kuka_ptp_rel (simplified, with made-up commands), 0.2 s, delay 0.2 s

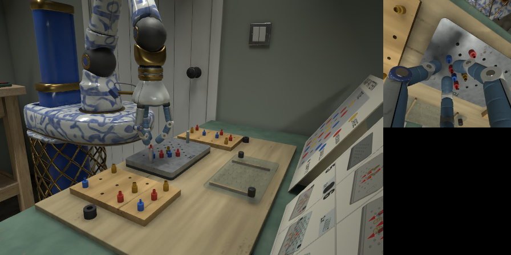R joints 7 18 -18 126 9 38 -121, 389 -139 92, 0 1 -100, 1 100 1, 20, tips 0 -18 147, 16 9 147, -15 9 147. Torso joints 508. Base. Camera 764 -625 301, -45 85 -28, 88 48 3

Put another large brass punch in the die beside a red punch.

PTP_REL {A1 5.82, A2 2.49, A3 0.03, A4 -1.60, A5 1.32, A6 -0.68, A7 -6.66}
GRIP(20.0)
